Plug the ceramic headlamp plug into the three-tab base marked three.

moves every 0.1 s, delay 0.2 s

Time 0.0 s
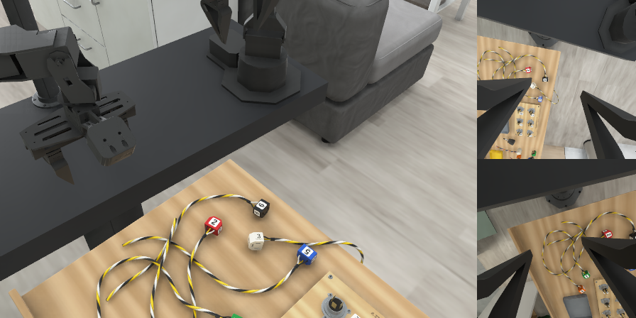C547 R447627365499600500578501562066 L504598413500600501579499562066

R500491500500500498500 L500495501498500500500
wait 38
R516500501498494493476
R532510501496487488500
R549523502494479482500
R559532502492474479500
R565534501491471476500
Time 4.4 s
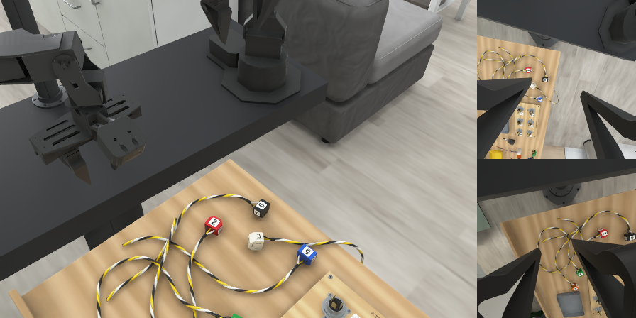C547 R452630365504600497573499568042 L504598413500600501579499562066

R568535500490470475500
R572530501490470473500
R575526501490471472500
R576526501491471472500
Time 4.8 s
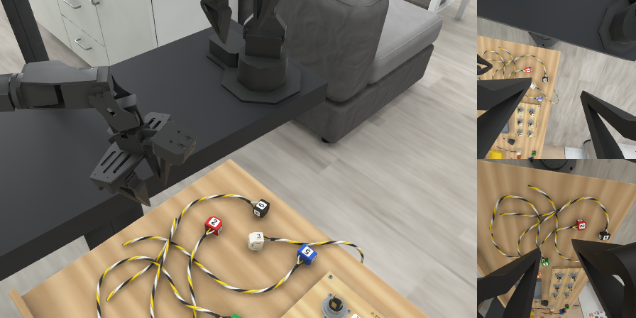C547 R472642365530595493545492589042 L504598413500600501579499562066

R576528501492471472500
R573532501492473473500
R565534501494477476500
R547524502496485482500
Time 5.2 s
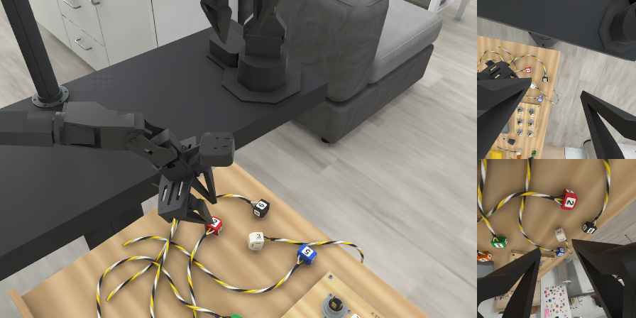C547 R495655366556583499509495599042 L504598413500600501579499562066

R528509501
R515495501
hold
hold
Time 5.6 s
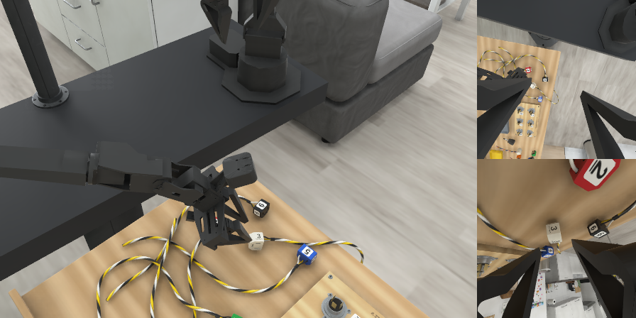C547 R508666366568573506492500600042 L504598413500600501579499562066

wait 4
R505487501
hold
R506488501
R508492501502501497500
R510497500503502496500
R511501500504504496500
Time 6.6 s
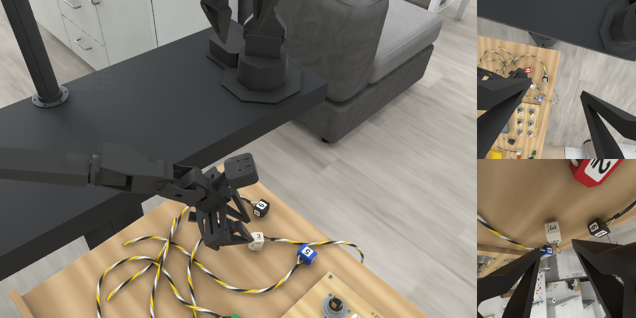C547 R509666366569572506492500600042 L504598413500600501579499562066

R512502500504504496500
R512500501503504496500
R510497502502502496500
R509493502
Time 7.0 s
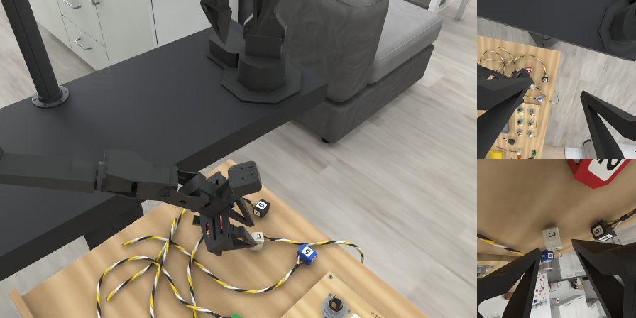C547 R510671366569572506495496600042 L504598413500600501579499562066

R507490503501501496460
R507489503501501496460
R506488503501500497460
hold
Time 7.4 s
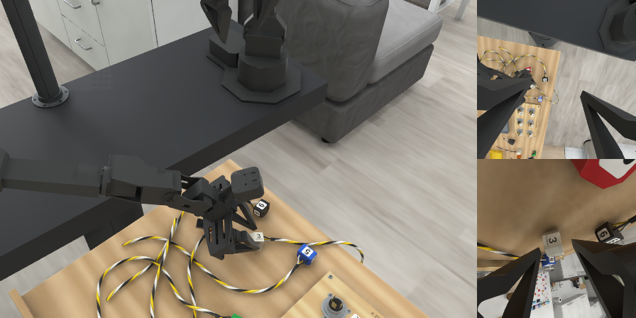C547 R512673366570571505497495600042 L504598413500600501579499562066

hold
hold
R504488502500500497476
hold
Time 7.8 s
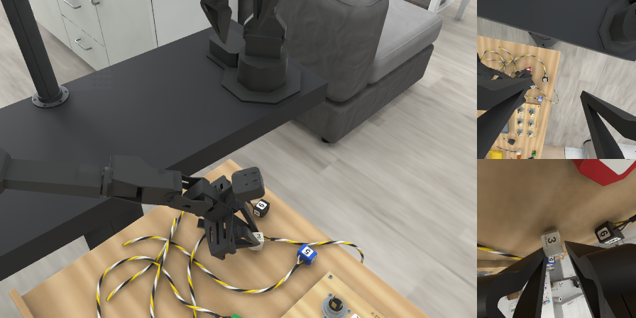C547 R512673366570571506497495600019 L504598413500600501579499562066

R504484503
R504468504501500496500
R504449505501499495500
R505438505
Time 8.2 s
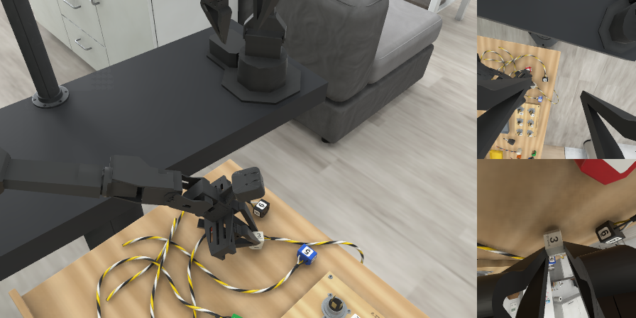C547 R512673366570571505498495600019 L504598413500600501579499562066

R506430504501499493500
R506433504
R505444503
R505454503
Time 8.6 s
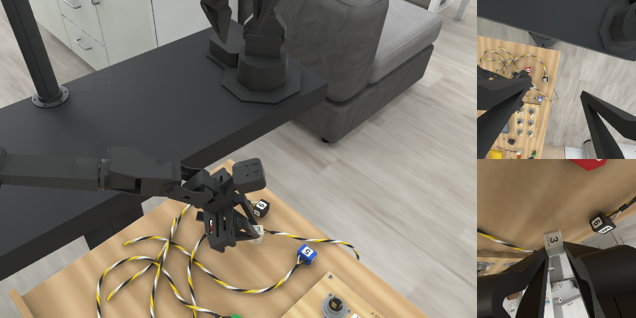C547 R512666366569572505497495600020 L504598413500600501579499562066

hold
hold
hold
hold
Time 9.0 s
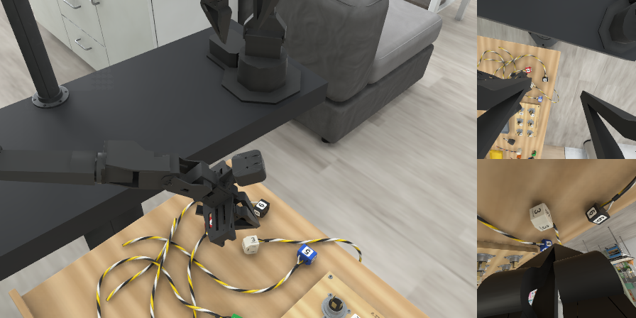C547 R512663366570571505497495600000 L504598413500600501579499562066

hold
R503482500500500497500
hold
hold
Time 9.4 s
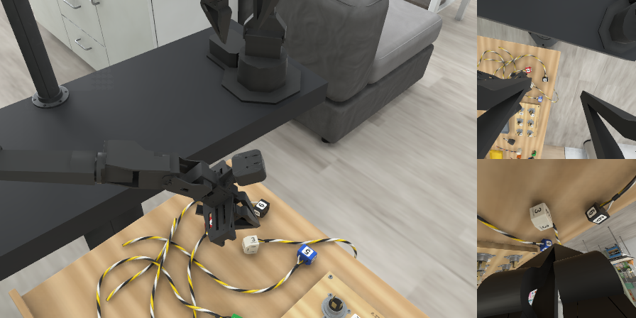C547 R512663366570571505497495600000 L504598413500600501579499562066

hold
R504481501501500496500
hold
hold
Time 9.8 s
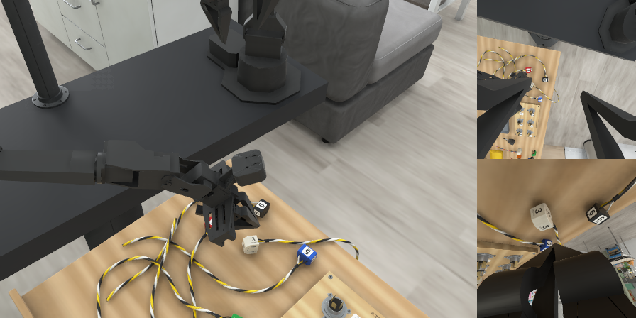C547 R512663366570572505497495600000 L504598413500600501579499562066

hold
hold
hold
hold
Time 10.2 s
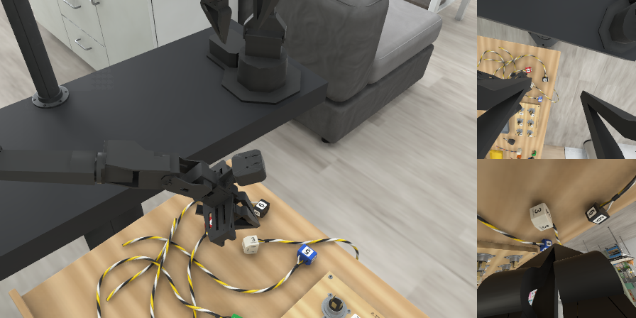C547 R512663366570572506497495600000 L504598413500600501579499562066

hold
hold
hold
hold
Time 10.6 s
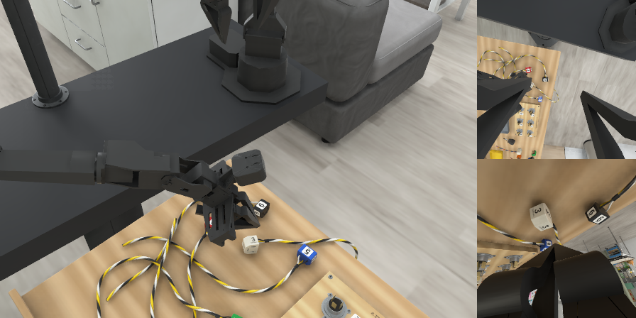C547 R512663366570572506497495600000 L504598413500600501579499562066

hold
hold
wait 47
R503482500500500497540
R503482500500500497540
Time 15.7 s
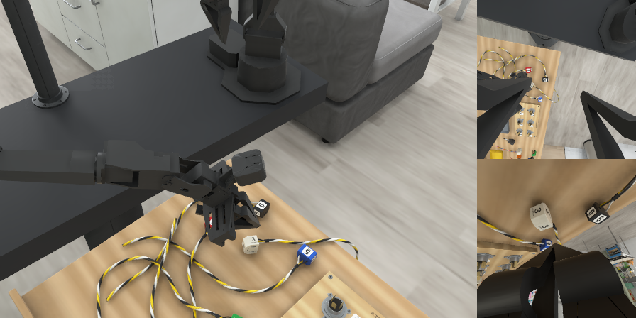C547 R512663366570571506497495600000 L504598413500600501579499562066

R503482500500500497539
hold
hold
R504481499501499496500
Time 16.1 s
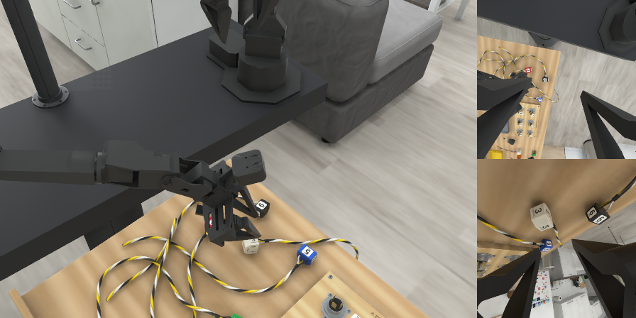C547 R512663366570572505497495600042 L504598413500600501579499562066

R503481496501498495500
R503487494501496495500
R501495492500495495500
R501495493501494495500
R500493495501494494500
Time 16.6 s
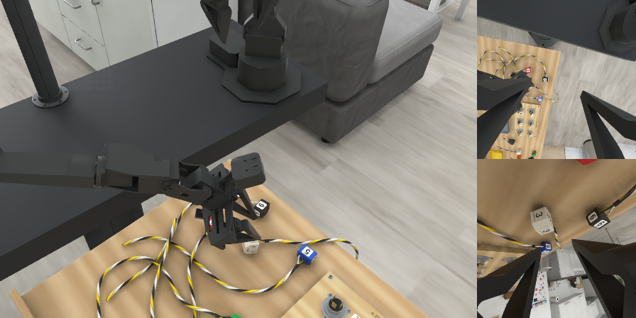C547 R512665366569571508493495600042 L504598413500600501579499562066

R501488498501495494500
R501482499501496493500
R503477499
R504474499501499493460
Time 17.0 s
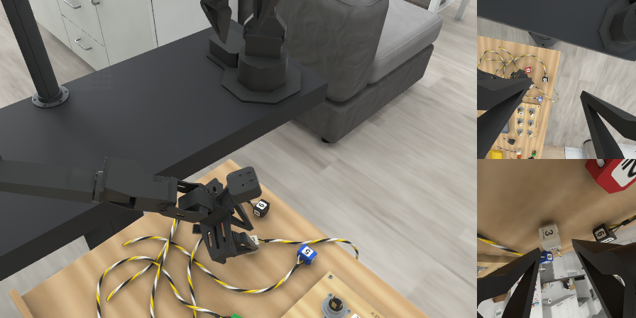C547 R510671365569571512486496599042 L504598413500600501579499562066

R505470498501500493460
R505469498501500494467
hold
hold
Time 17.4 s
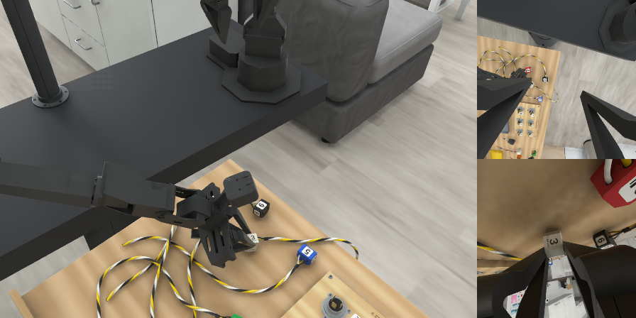C547 R510673365570570514484496599019 L504598413500600501579499562066

hold
hold
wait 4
R506457499 L499502495498504501486
R506445499501501494500 L498509488497509502500
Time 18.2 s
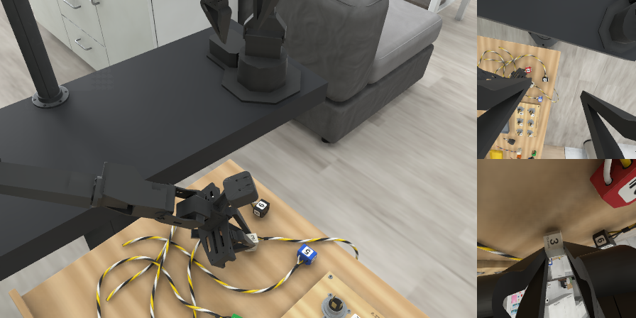C547 R510673365570570514484496599019 L504598413500600501579499562066

R506434498505502495500 L497515481495514504500
R505429497509503497500 L497518475493517505500
R502431495514504500500 L498521470490521505500
R499437493519506503500 L497524464488526505500
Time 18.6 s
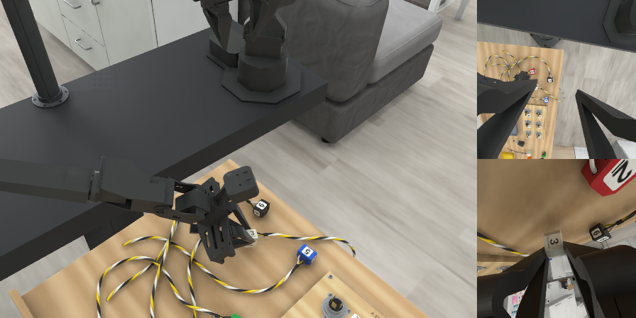C547 R509668365569571515485494599019 L503601409498600498585503553052

R497448493525506506500 L498529458484531505500
R496458496531506508500 L499532453481534504500
R497459499538505508500 L501534450478535502500
R498459501543504507500 L504534449476535500500
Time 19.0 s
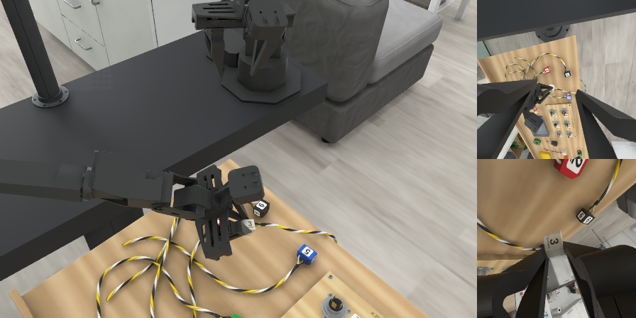C547 R507660364563573526492472596019 L502609398490599487597513522052

R500462501546502504500 L506532451474533498500
R502464499547500501500 L509529454474530496500
R502467495546499497500 L512525459476525494500
R502471492542499495500 L514522465478520492500
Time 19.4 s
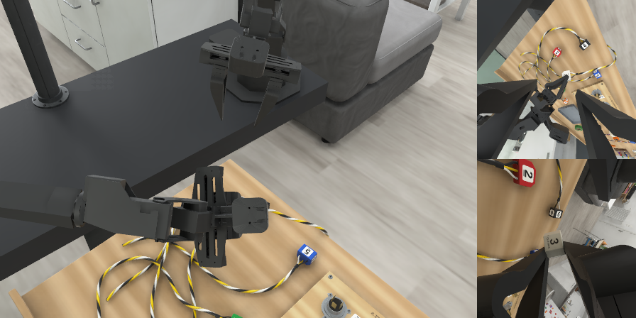C547 R506652364558560555501432573019 L503621382481593468596511476052

R503470488536499492500 L514517472481515492500
R503471486530499491500 L513513478484512493500
R502472486524499490500 L511509483488509494500
R502472487518500489500 L509507485490507495500
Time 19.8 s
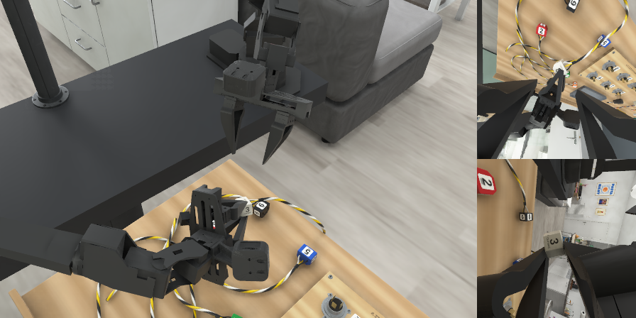C547 R506646361559529576497407537019 L507629371479585452588495452052

R502475490512500491500 L504506483492504497500
L499506481
L496506483496500500500
L495502486
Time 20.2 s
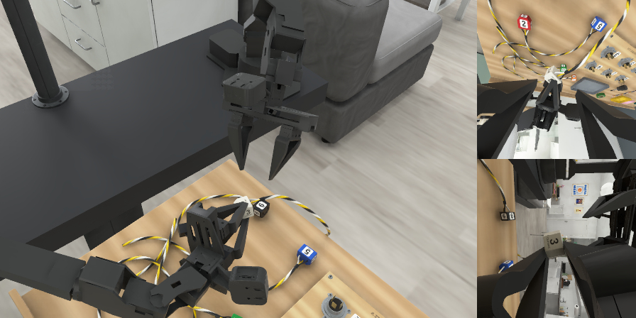C547 R506642358560510580490402519019 L509633366480581446583485446052

L495497490
R501486500
hold
hold
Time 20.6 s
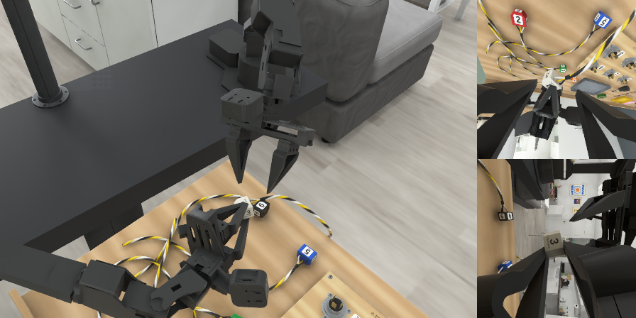C547 R506642357560508580489402518019 L508636364480581445583484446052

hold
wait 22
L495499495497498499500
L491505492497496497500
L488508488496496496500
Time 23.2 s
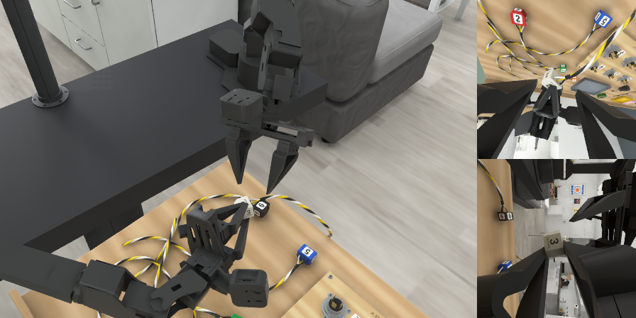C547 R506642357560508580489402518019 L508636363480581445583484446052

L487507485496497496500
L491505484
L495503485
L498499487
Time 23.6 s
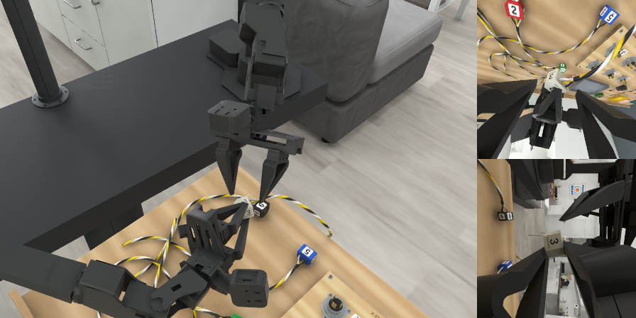C547 R506642357560508580489402518019 L505640360485580442585480451052

L498496490
L498493493497500501460
L498491494497500501460
L498490495497500501466
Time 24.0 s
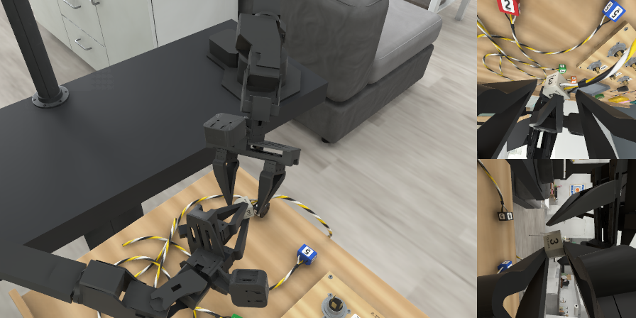C547 R506642357560508580489402518019 L504643358486581442585479451049

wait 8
R501486500500500497515
hold
hold
hold
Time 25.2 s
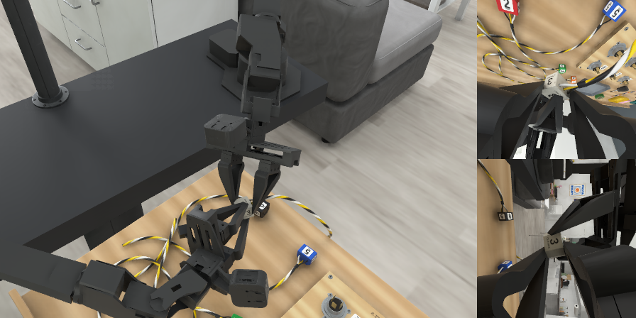C547 R506642357560508580489402518025 L504643358486580442585480451033

R498482498500500496500
R493475493
R486470487500500495500
R481463478
R470459473
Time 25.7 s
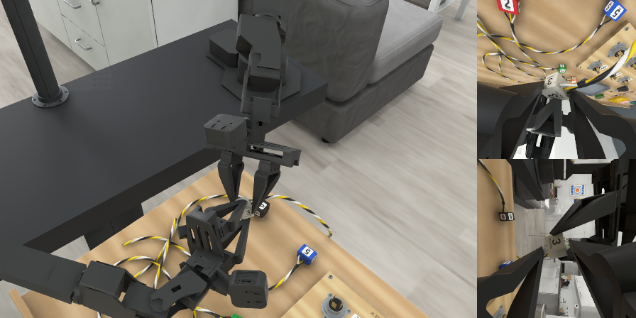C547 R506643357559509580490402518034 L504643358486580442585480451033

R453460474500501495500
R440460481
R435458491
R435460498
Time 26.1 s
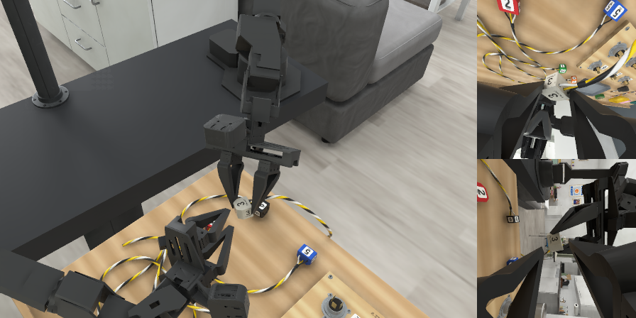C547 R497641351560508580490402518034 L504643358486580442585480451033

R436463501
R444467502500500497500
R458472501
R474477500 L498490496497500500500
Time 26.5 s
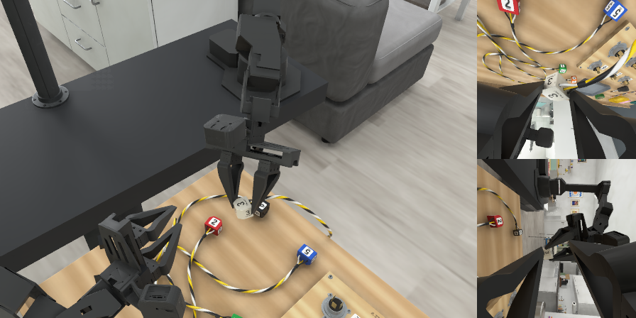C547 R477634349560508580489402518034 L504643358486580442585480451033

hold
hold
L498490496
hold
